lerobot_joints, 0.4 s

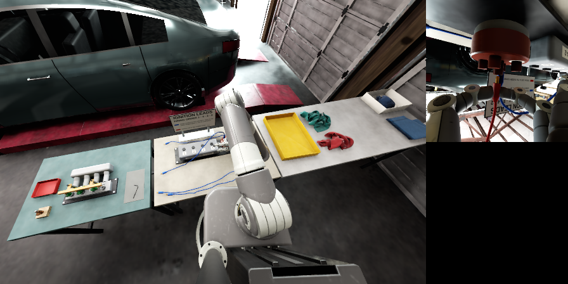R joints -15 74 -33 124 93 125 59, 578 35 856, 69 62 -37, -67 74 -4, 7, tips 0 -18 157, 30 121 160, 0 12 159, -30 126 156. Torso joints 831. Base. Camera 9 155 1686, 54 -2 -84, -3 -100 0
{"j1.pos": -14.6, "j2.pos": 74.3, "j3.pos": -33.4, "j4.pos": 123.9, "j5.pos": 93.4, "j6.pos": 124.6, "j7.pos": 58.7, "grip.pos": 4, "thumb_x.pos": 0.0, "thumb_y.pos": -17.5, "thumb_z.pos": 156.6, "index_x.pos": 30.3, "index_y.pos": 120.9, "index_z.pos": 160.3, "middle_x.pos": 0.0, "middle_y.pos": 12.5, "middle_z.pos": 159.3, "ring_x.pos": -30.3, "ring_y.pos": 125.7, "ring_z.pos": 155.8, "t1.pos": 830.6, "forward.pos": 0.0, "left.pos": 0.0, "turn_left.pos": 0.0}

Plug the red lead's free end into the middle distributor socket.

{"j1.pos": -14.6, "j2.pos": 75.2, "j3.pos": -32.9, "j4.pos": 123.3, "j5.pos": 94.4, "j6.pos": 124.1, "j7.pos": 58.7, "grip.pos": 0, "thumb_x.pos": 0.0, "thumb_y.pos": -5.0, "thumb_z.pos": 149.0, "index_x.pos": 30.3, "index_y.pos": 125.8, "index_z.pos": 155.8, "middle_x.pos": 0.0, "middle_y.pos": -10.2, "middle_z.pos": 145.3, "ring_x.pos": -30.3, "ring_y.pos": 126.1, "ring_z.pos": 155.3, "t1.pos": 830.7, "forward.pos": 0.0, "left.pos": 0.0, "turn_left.pos": 0.0}
